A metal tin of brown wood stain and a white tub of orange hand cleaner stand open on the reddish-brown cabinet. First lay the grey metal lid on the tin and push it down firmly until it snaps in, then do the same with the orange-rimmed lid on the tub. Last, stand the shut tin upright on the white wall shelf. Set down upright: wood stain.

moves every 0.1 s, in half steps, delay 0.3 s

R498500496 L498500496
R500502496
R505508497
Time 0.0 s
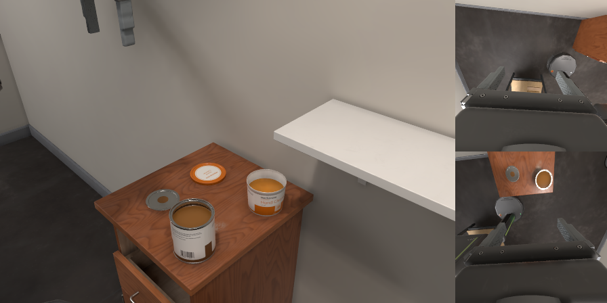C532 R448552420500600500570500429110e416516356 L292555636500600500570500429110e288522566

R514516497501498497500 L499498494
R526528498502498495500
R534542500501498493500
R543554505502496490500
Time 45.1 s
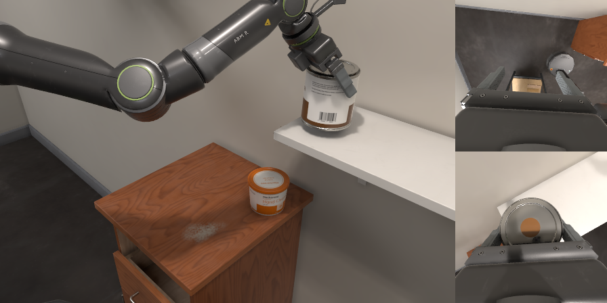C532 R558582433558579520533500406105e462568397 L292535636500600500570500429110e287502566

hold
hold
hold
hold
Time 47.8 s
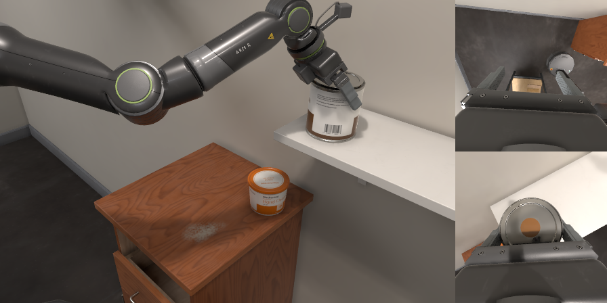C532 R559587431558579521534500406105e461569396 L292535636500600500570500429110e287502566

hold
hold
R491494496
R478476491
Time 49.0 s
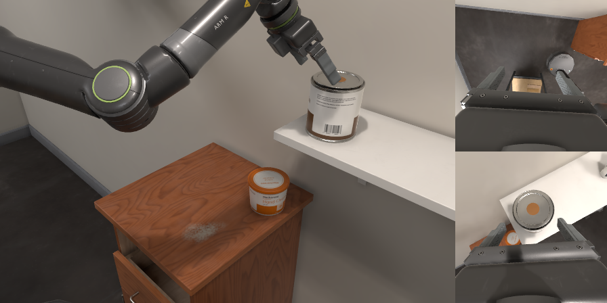C532 R544571428558578521534500406110e459565383 L291535636500600500570500429110e287502566

R458496506
hold
R493500499
hold
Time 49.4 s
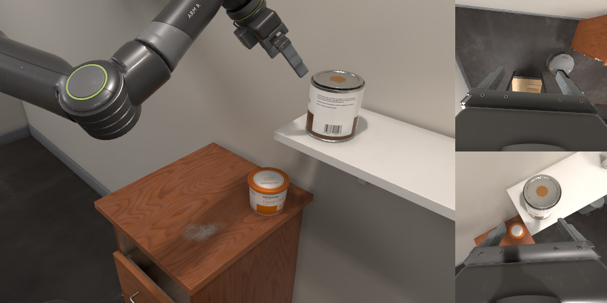C532 R529569431558579521534500406110e453561371 L291535636500600500570500429110e288502566

hold
hold
hold
R499498494
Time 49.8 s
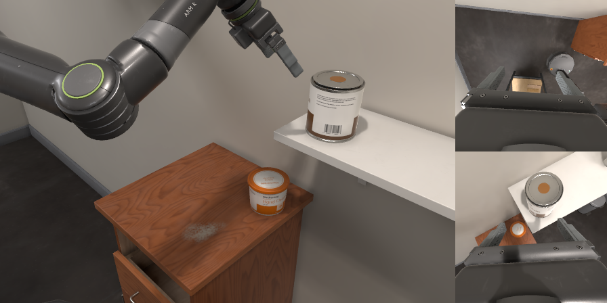C532 R528569431558579521534500406110e453561371 L292535636500600500570500429110e288502566

R502498495
hold
hold
hold
hold
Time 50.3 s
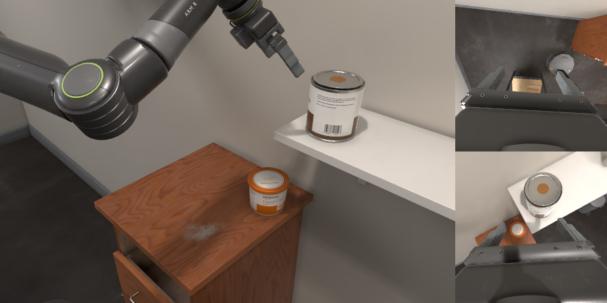C532 R529569430558579521534500406110e453561371 L292535636500600500570500429110e287502566

hold
hold
hold
hold
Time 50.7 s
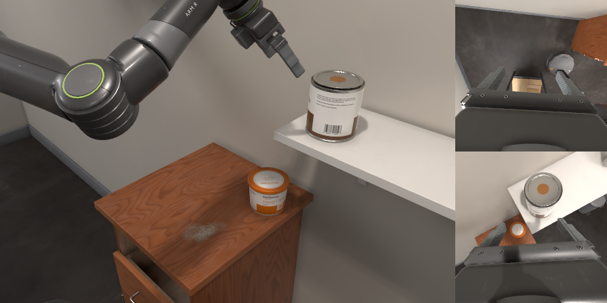C532 R529569430558579521534500406110e453561371 L292535636500600500570500429110e287502566

hold
hold
hold
hold
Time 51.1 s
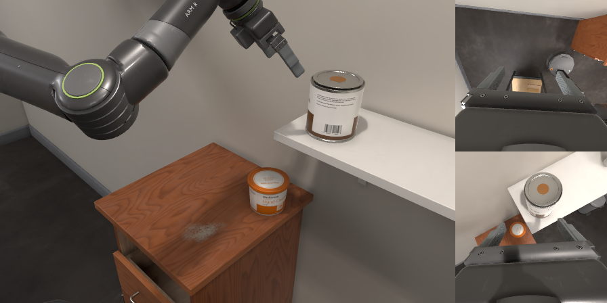C532 R529569430558579521534500406110e453561371 L292535636500600500570500429110e287502566

done
